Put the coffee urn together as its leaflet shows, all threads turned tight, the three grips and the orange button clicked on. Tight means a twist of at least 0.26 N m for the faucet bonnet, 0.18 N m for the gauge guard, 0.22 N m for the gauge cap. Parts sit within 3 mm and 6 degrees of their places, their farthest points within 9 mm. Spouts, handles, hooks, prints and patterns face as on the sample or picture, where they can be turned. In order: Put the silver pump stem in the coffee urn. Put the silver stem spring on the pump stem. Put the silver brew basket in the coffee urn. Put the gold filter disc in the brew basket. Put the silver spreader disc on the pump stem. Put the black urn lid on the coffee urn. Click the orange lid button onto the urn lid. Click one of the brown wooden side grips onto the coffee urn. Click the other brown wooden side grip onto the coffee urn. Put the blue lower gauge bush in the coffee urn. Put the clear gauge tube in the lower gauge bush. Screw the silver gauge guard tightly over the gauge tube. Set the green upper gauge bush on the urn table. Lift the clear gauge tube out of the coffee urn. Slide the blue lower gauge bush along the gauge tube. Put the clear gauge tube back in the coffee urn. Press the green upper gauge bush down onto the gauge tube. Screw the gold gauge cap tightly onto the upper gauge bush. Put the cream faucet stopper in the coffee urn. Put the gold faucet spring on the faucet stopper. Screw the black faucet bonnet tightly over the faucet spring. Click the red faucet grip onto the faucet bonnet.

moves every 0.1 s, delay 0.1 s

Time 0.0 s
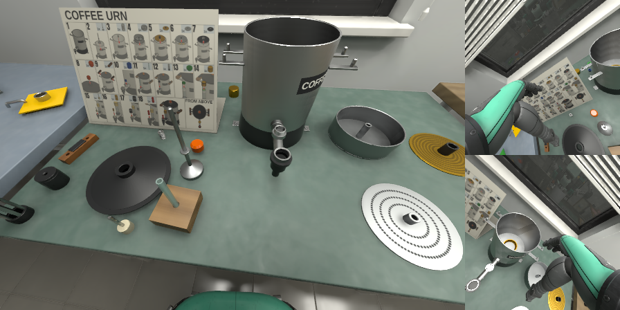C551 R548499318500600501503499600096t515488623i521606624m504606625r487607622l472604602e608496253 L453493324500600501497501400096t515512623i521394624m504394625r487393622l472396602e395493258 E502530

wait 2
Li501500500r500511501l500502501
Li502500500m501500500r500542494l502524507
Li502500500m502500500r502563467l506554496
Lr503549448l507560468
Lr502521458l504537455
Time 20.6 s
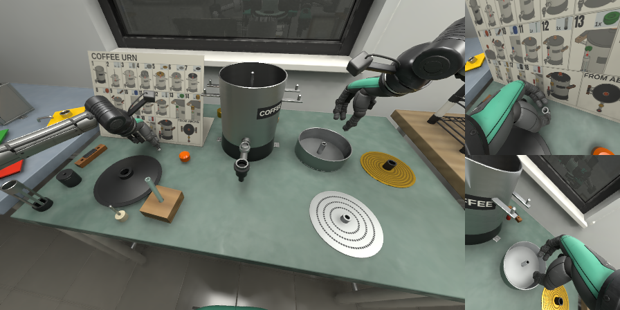C546 R573564344500600504507496600032t515523624i524570625m506570625r490540566l479539560e621533250 L431599360531595511557491418019t516470624i523435625m506436625r490459566l479461559e385547261 E502530

Lt499497500i500505500m500505500
L500500500i500506500m500505500
Lt500497500i500505500m500505500
Lt500501500i500506500m500500499
Lt500498499i500502499m500501499
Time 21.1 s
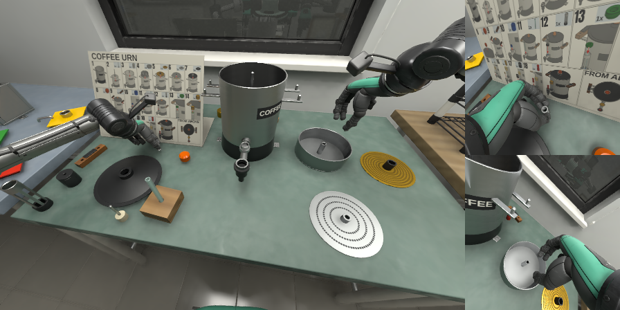C546 R573564344500600504507496600032t515523624i524570625m506570625r490540566l479539560e621533250 L431600360531595511557491418011t515468624i524442626m506442626r490459566l479461559e385548261 E502530

Lt501492498i499502499m500503499r500500498l500500499
Lt501490498m500504499r500500497l500500497
Lt501493498m500503499r500500497
Lt501493498i500504498m500504498r500500497l501500497
Lr500500497
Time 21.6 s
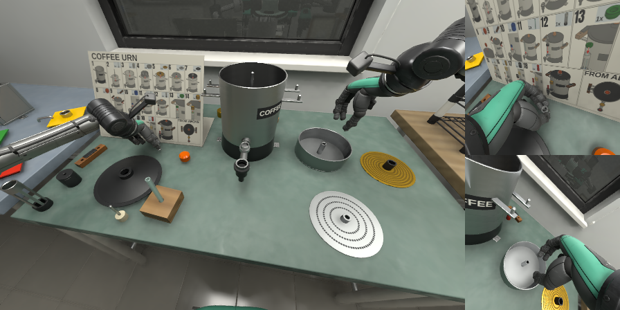C546 R573564344500600504507496600032t515523624i524570625m506570625r490540566l479539560e621533250 L431600360531595511557491418010t515467624i523442626m506442625r490459563l479461557e385548261 E502530

Lr500500497l501499498
L500497499r500500497l500500498
L501486500t501492498l500500498
L503471501m499505498r500499497l500500498
L510456504i499504499l500499498
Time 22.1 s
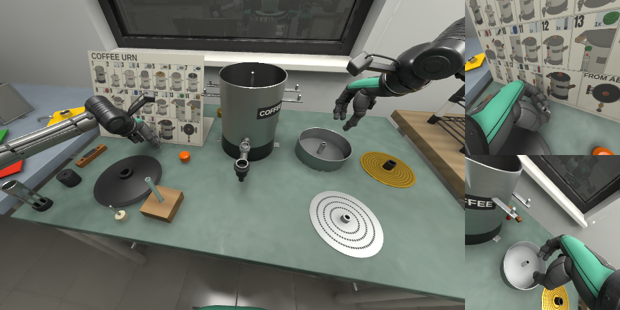C546 R573564344501600504507496600032t515523624i524570625m506570625r490540566l479539560e621533250 L432597360531595511557491418009t515467624i524443625m507442625r490460559l479460553e385548261 E502530

L518449506499500501500e508486515
L525446507r500499499l500499499e514484522
L529447507e517485524
L532449506e520486525
L534451506500499501500t500492498r499499499l500499499e524484526
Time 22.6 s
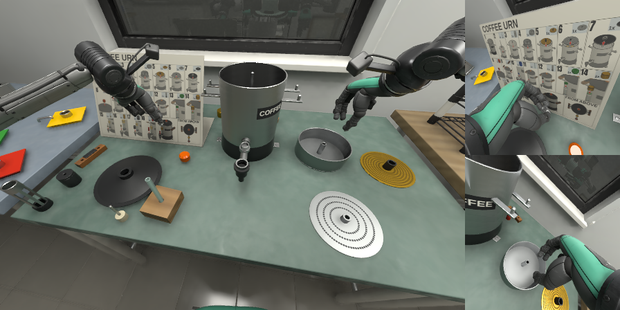C546 R573564344501600504507496600032t515523624i524570625m506570625r490540566l479539560e621533250 L442572363530595510557491418009t516466624i524443625m506442625r490458557l478459551e390541269 E502530

L536451505
L537452504500500501500
L539454503499500501500
L541456502
L544458501500500501500
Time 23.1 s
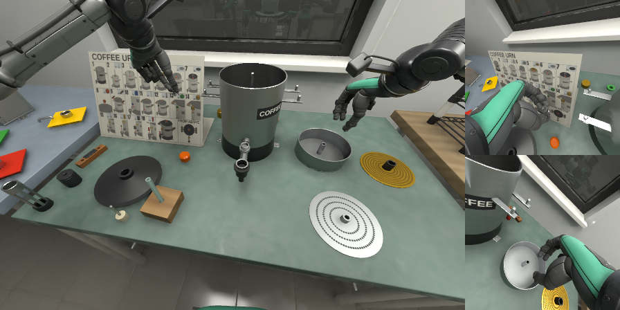C546 R573564344501600504507496600032t515523624i524570625m506570625r490540566l479539560e621533250 L460548365528595510558491419009t515466624i524443625m506442625r490457556l478458551e404533282 E502530

L546461501500500501500e540474518
L550466501500500501500e543473515
L552472502500500501500
L555479502500500501500
L557486503500500501500
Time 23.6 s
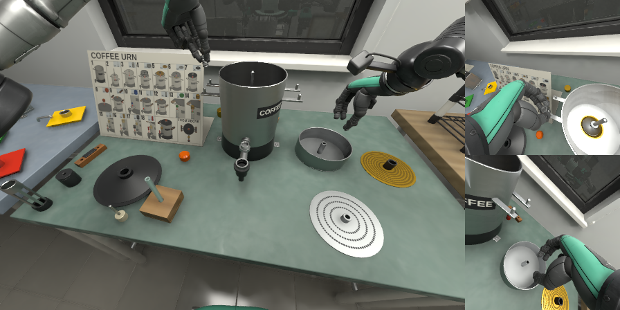C546 R573564344501600504507496600032t515523624i524570625m506570625r490540566l479539560e621533250 L485530366526596509558492419009t515466624i524443625m506442625r490457556l478458551e425520291 E502530

L558497504500500501500m500506497
L555505506500500501500t500491497
L545512506500500501500i499505498
L532513505501501501500
L516509503
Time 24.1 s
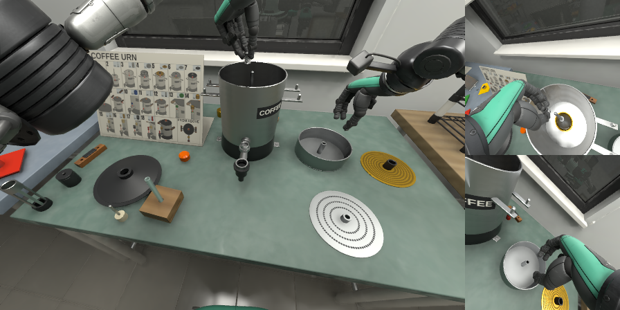C546 R573564344501600504507496600032t515523624i524570625m506570625r490540566l479539560e621533250 L511532369524597508558492419008t515466624i524443625m506442625r490457556l478458551e452515292 E502530

hold
L499500500
hold
hold
L500502499501500503500e500495499
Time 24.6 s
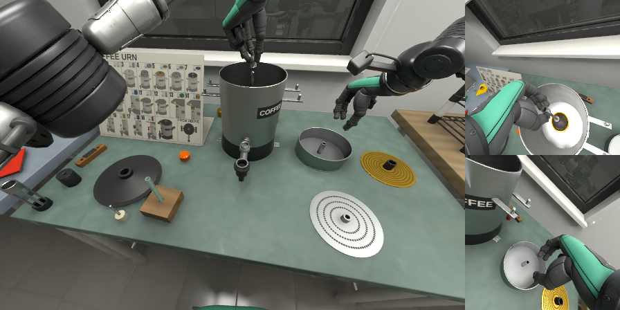C546 R573564344500600504507496600032t515523624i524570625m506570625r490540566l479539560e621533250 L514533369524597508558493419008t515466624i524443625m506442625r490457556l478458551e456516292 E502530

L500504499502500506500e501494498
L501506499502500505500e501497499
L501510499501500503500i499503499e498501500
L500515500e494504501
L499519500
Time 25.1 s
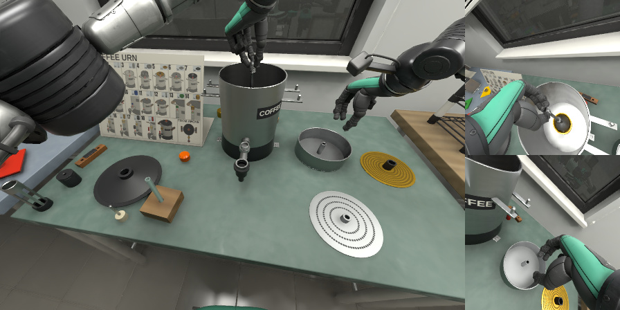C546 R573564344500600504507496600032t515523624i524570625m506570625r490540566l479539560e621533250 L514537369518598511558498418008t515466624i524443625m506442625r490457556l478458551e456515292 E502530

L499526500
L500530500
L500534499
L499534500
L499533500
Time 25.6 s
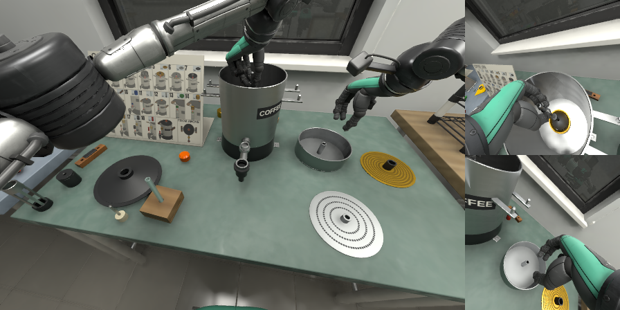C546 R573564344500600504507496600032t515523624i524570625m506570625r490540566l479539560e621533250 L514552369518598510558498418008t515466624i524443625m506442625r490457556l478458551e452521294 E502530

L500529500
L500522499
L500516499
L500508500
hold
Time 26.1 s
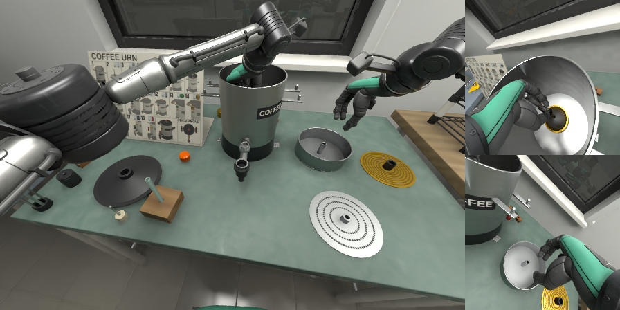C546 R573564344500600504507496600032t515523624i524570625m506570625r490540566l479539560e621533250 L514564369518598510558498418008t515466624i524443625m506442625r490457556l478458551e450528295 E502530

hold
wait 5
R501513507500502500500 L500501500t499495499i499502500m500503499
R502527514500504500500 Lt500501500i500501500m500501500
R503541520500505500500 Li500499500m500499500
R504546522500504500500 L500500500t500501500i500498500m500498500
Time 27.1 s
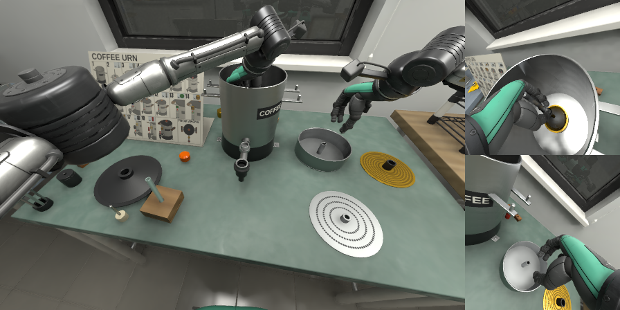C546 R573569347501600503509497600032t515523624i524570625m506570625r490540566l479539560e621535252 L514564369518598510558498418010t515467624i524443625m506442625r490457556l478458551e450529295 E502530

R503543516500504500500 L500499500t500501500i500497500m500497500e500496500
R501533509501503500500 L500496500t500502500i500497500m500497500
R500518503 L500486499t500507500i500492500m500493500r500500503l500502503
L500475499m500493500r500501504
L500467499t500503500r500502507l501502506
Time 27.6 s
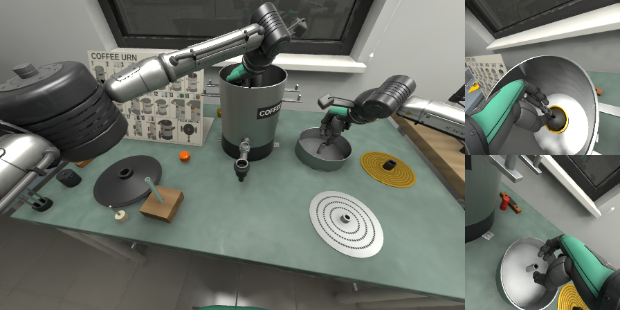C546 R574587354500600503515497599032t515523624i524570625m506570625r490540566l479539560e618540256 L514562369518598510558498418019t515471624i524438625m506437625r490457557l478459551e450527294 E502530

L500466499l501500504
L500465499r500499503l501500502
R500500500 L500466500t500502500i500497500m500497500r500500502l500500502
L500468499t500508500i500491500m500492500r500500502
L498471498t500513500i500487500m500487500l500500502e504483496
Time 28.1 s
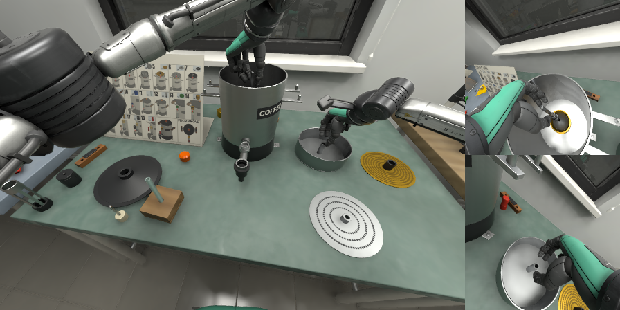C546 R574587354501600504515496599032t515523624i524570625m506570625r490540566l479539560e618540256 L514546369518598510558498418028t515475624i524432625m506432625r490459564l478460557e453520293 E502530

L490476494500502501500r500501501
L479479489500504502500r500501501
L466484481499507503500l501501501
L456487476498508504500
L450496474498510504500e439504495
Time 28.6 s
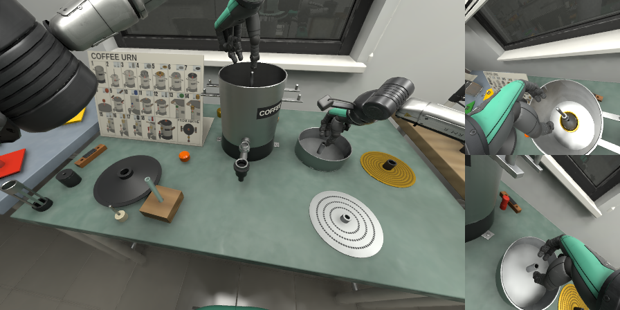C546 R574587354500600504515496599032t515523624i524570625m506570625r490540566l479539560e618540256 L506534364516598509554499416053t515487624i524419625m506419625r490460566l478461559e445514292 E502530

L449505474498511505500e438507490
L450517476498512505500
L452525479498512505500
L455534481498512505500
L458538482499512505500
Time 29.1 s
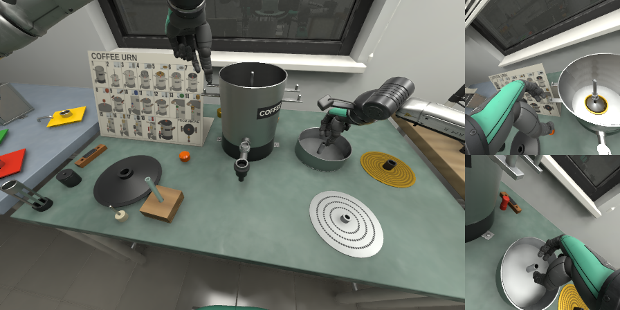C546 R574587354500600504515496599032t515523624i524570625m506570625r490540566l479539560e618540256 L481538352509599505537502407054t515488624i524419625m506419625r490460566l479461560e415520287 E502530

L460540482499512505500
L460539482500512505500e457517468
L459537482500511504500
L460534481500510503500
L465528483499508502500
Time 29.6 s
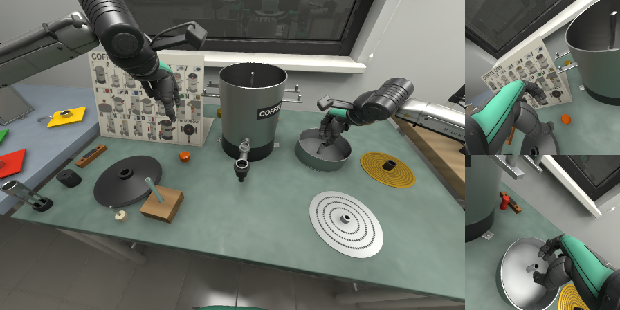C546 R574587354500600504515496599032t515523624i524570625m506570625r490540566l479539560e618540256 L460558343501600504517504402054t515488624i524419625m506419625r490460566l479461560e392530273 E502530

L473519487500505501500
L485509493500502501500
hold
hold
L501500500
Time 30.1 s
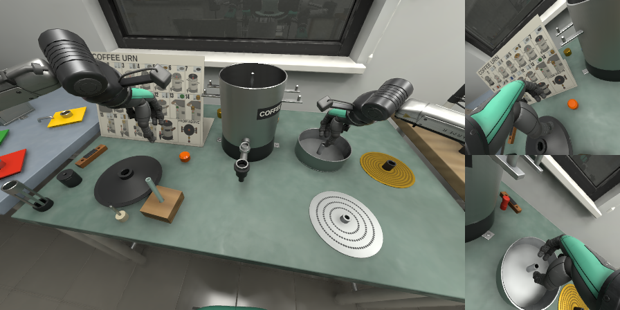C546 R574587354501600504515496599032t515523624i524570625m506570625r490540566l479539560e618540256 L449566337499600504509504400054t515488624i524419625m506419625r490460566l479461560e383534261 E502530

hold
R501501500t500504500i500496500m500497500
R503504501t500505499i500499500m500498499l500500499
R504508501t500501500m500498500
R502512501t500502500i500499500m500499500
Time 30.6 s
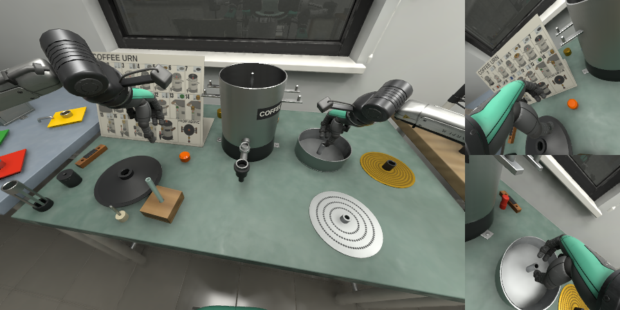C546 R575588354501600504515496599026t515527624i524568625m506568625r490540566l478539559e618541256 L449567337499600504509504400054t515488624i524419625m506419625r490460566l479461560e383534261 E502530

R500514500t500507499i499496499m500496499r500501498l501500498
R499513499t500502500i500497500m500496500r500500501l501500500
R500509499t500502501i500497501m500496501r500500501
R500504500t500501501m500497501
Ri500496500m500496500
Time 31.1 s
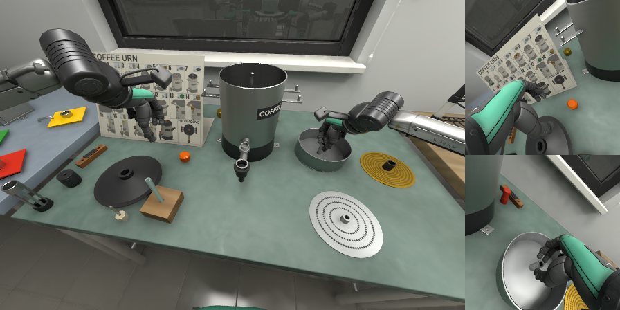C546 R575594354501600504515496599019t515530624i523565625m506563625r490540566l479539559e618542256 L449567337499600504509504400054t515488624i524419625m506419625r490460566l479461560e383533261 E502530

Rt500504500i500494500m500495500
Rt500504500i500494500m500495500
Rt500505500i500495500m500495500
Rt500501499i500498499m500499499
Rt501510497i499495498m500496498r500500499l500500499
Rt502518494i498491497m500493496r500500497l500500497
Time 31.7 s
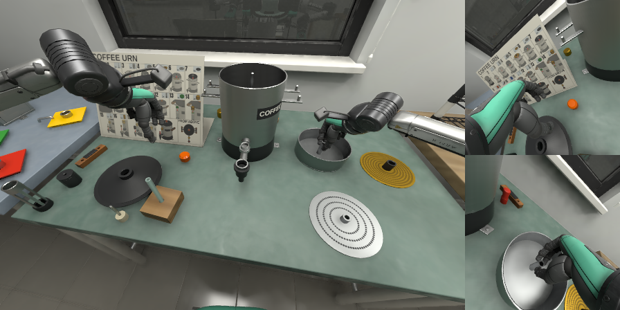C546 R575594354501600504515496599011t515533625i524559626m506557625r490540566l479539559e618542256 L449567337499600504509504400054t515488624i524419625m506419625r490460566l479461560e383533261 E502530

Rt502522492i498489496m500491495
Rt502520492r500500497l501500497
Rt501520492i498487495m499491496r500500497
Rl501501498
Rr500500497l500500498
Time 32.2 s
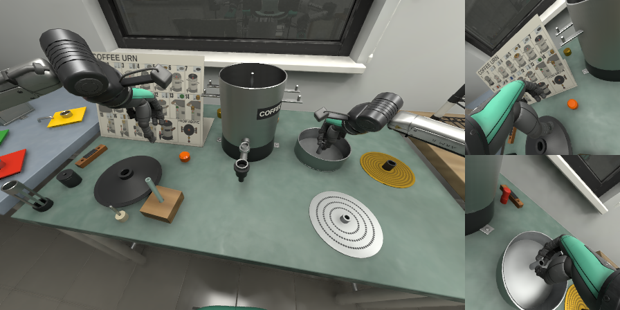C546 R575595354501600504515496599006t515536624i525559626m506555624r490540561l479539555e618542256 L449567337499600504509504400054t515488624i524419625m506419625r490460566l479461560e383533261 E502530

R500498499
R500498499499500500500t503519493m500493497r500501497l500500498
hold
hold
R500485500r500501499l500501499
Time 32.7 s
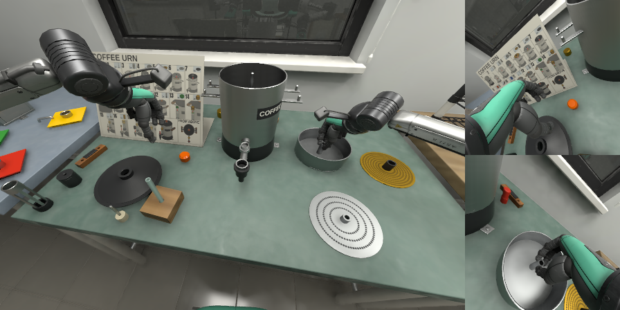C546 R575594354501600503515497599006t515536624i525558626m506555624r490541558l479540552e618542256 L449567337499600504509504400054t515488624i524419625m506419625r490460566l479461560e383533261 E502530

R500469500
R500453501
R499446501i496487495r499501499l500501499
R499440502
R499440502
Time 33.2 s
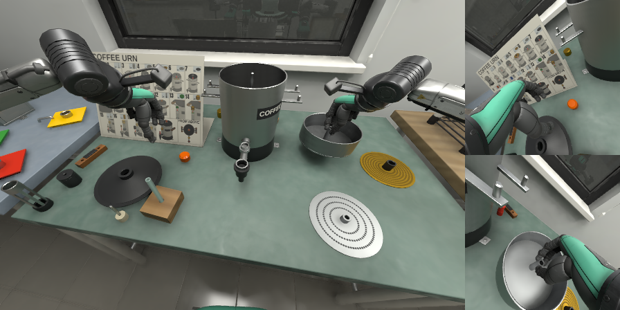C546 R575575355500600503515497599006t515536624i524559626m506555625r490542556l478541551e618538256 L449567337499600504509504400054t515488624i524419625m506419625r490460566l479461560e383533261 E502530

R498440503e494480510
R497440505
R495440506
R494443508
R491443511
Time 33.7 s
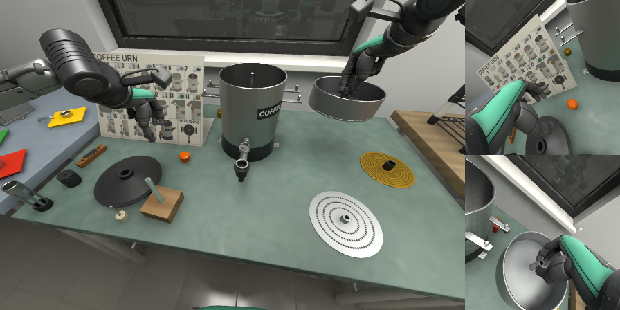C546 R574545357501600503515497599006t515536624i524559626m506555625r490542556l478541551e614529262 L449567337499600504509504400054t515488624i524419625m506419625r490460566l479461560e383533261 E502530

R486445514
R477449517500499500500
R468457520500498500500
R458468520
R450479518501498500500
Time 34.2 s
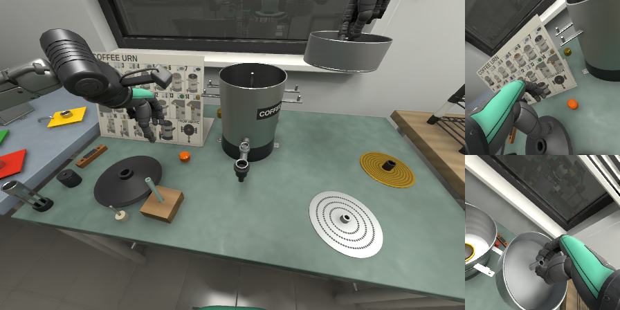C546 R563521365500600502513498599006t515536624i524559626m506555625r490542556l478541551e600517274 L449567337499600504509504400054t515488624i524419625m506419625r490460566l479461560e383533261 E502530

R445489514
R442497510
R441504506
R442509503
R444514501500501500500
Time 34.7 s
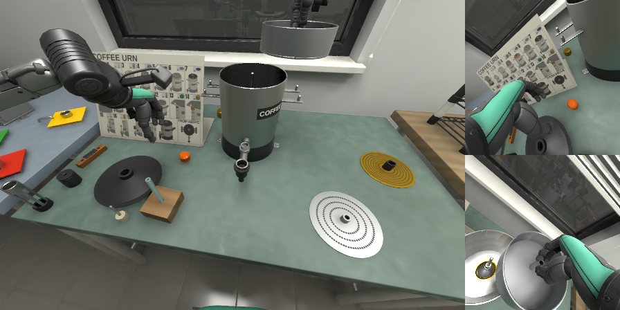C546 R535518370500600503512497599006t515536624i524559626m506555625r490542556l478541551e580510284 L449567337499600504509504400054t515488624i524419625m506419625r490460566l479461560e383533261 E502530

R447518500500502500500
R457520499500502500500
R470518498500502500500
R486510498
R495503499
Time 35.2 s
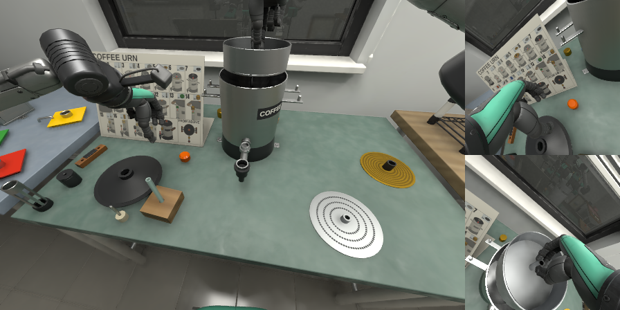C546 R513527370501600502515498599006t515536624i524559626m506555625r490542556l478541551e566512288 L449567337499600504509504400054t515488624i524419625m506419625r490460566l479461560e383533261 E502530

hold
hold
hold
R500501497504500499500
R500504495506500499500t504520492i497486494m500494497r500501499
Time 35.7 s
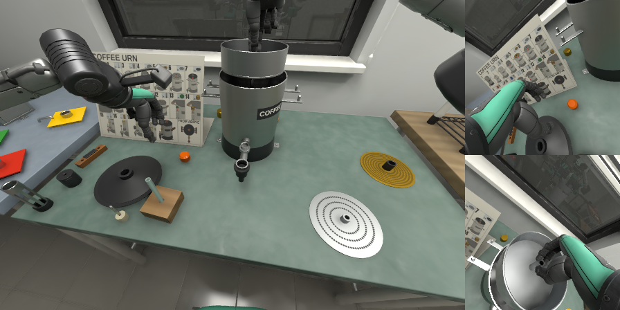C546 R513528370500600502515497599006t515536624i524559626m506555625r490542556l478541551e565512288 L449567337499600504509504400054t515488624i524419625m506419625r490460566l479461560e383533261 E502530

R501507496505500499500
R501510498
R499515499
R499521499
R500527499
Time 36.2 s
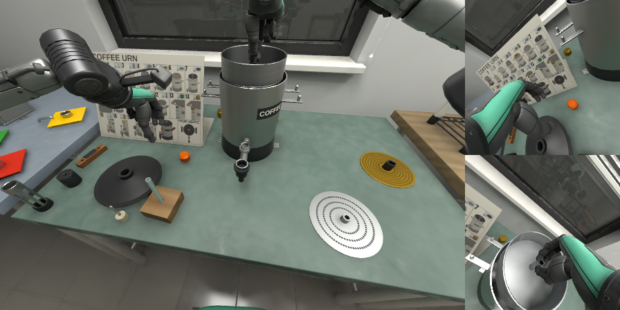C546 R513533369502600508515491599006t516536624i524559626m506555625r490543556l478542551e570515288 L449567337499600504509504400054t515488624i524419625m506419625r490460566l479461560e383533261 E502530

R501531499
R500532499
R500529500t502519493
R500522499
R500515500
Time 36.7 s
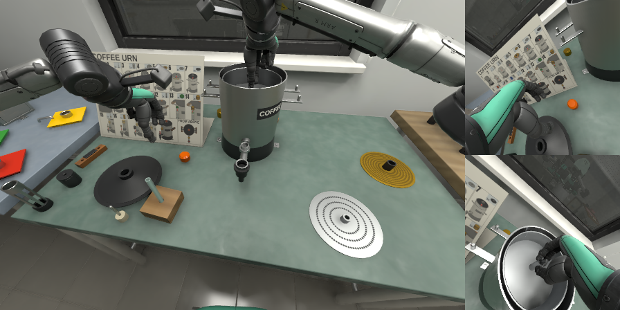C546 R513549369502600508515492599006t516536624i524559626m506555625r490543556l478542551e574522288 L449567337499600504509504400054t515488624i524419625m506419625r490460566l479461560e383533261 E502530

R500507499
hold
hold
hold
R500499500
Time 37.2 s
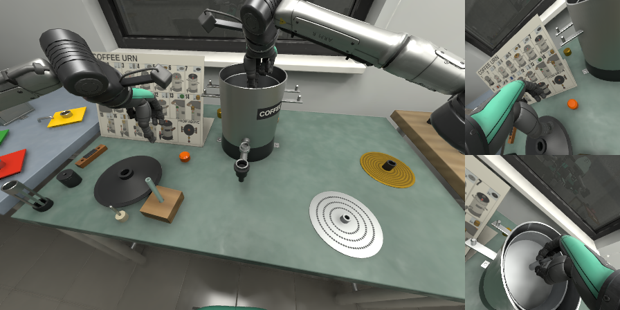C546 R513552369502600508515492599007t516536624i524559625m506555624r490543556l478542551e575524289 L449567337499600504509504400054t515488624i524419625m506419625r490460566l479461560e383533261 E502530

R500500500t501510497i499492498m500497499
Rt500499500i500499500m500499500
Ri500501500m500501500
Rt500499500i499502500m500502500
R500499500t500499500i499502500m500503500
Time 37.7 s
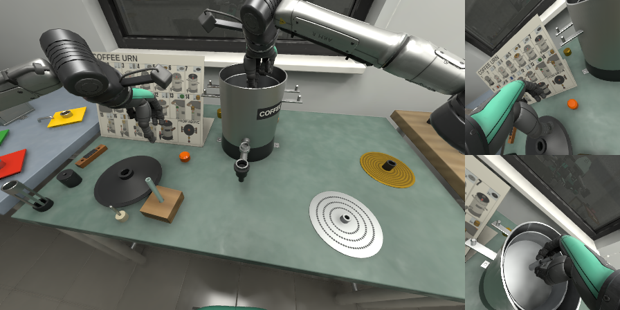C546 R513552369502600508515492599010t516534624i524561626m506556625r490543556l478542551e575524289 L449567337499600504509504400054t515488624i524419625m506419625r490460566l479461560e383533261 E502530

R500498500t500498500i500502500m500503500
R500491500t500491500i500508499m500511500r500499504l500499503
R500481499t500493500i500506499r500499503
R500471499r500498506l501498506
R500467500r500499504l501499504
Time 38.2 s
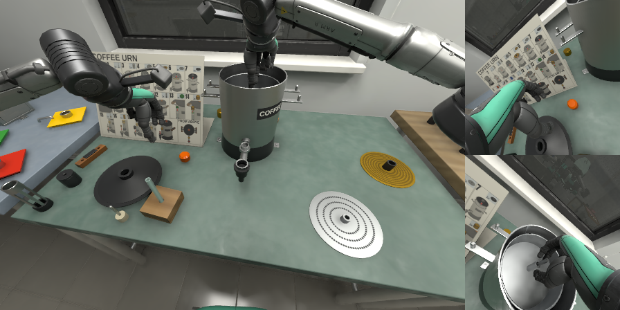C546 R513547369502600508515492599027t515526624i523568625m506567625r490542559l478540553e574522288 L449567337499600504509504400054t515488624i524419625m506419625r490460566l479461560e383533261 E502530

R503470499500501500500t500495500i500504500m500505500r500500504l500500503
R507476497500503500500t500493500i500506500m500506500r500500503l500500502
R519480494500504500500
R534483490500505500500r500500502l501500502
R547487487500505500500r500500502
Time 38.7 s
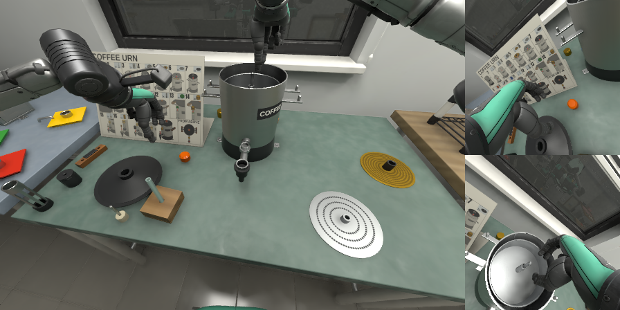C546 R518534367502600508519492598039t515520624i523574625m506574625r490541564l478539558e574516287 L449567337499600504509504400054t515488624i524419625m506419625r490460566l479461560e383533261 E502530

R554494485499505500500r500499501
R555502486499505500500
R555509486499504500500
R554515487499504500500
R553519487498503500500
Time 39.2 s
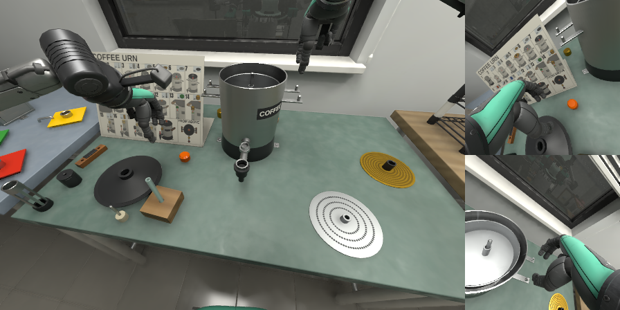C546 R544534361502600508527492596040t515519624i523574625m506574625r490540566l479540559e593518279 L449567337499600504509504400054t515488624i524419625m506419625r490460566l479461560e383533261 E502530

R551523488498503500500
R550525488499503500500
R549528488500503500500
R548530488499502500500
R547531488499502500500
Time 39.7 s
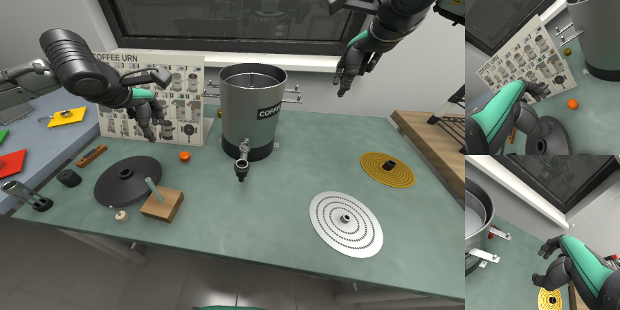C546 R570547355502600506532493595040t515519624i523574625m506574625r490540566l479540559e611525266 L449567337499600504509504400054t515488624i524419625m506419625r490460566l479461560e383533261 E502530

R546532488499502500500
R545534487499502500500
R544535487499502500500
R543535487500502500500
R542535486500502500500
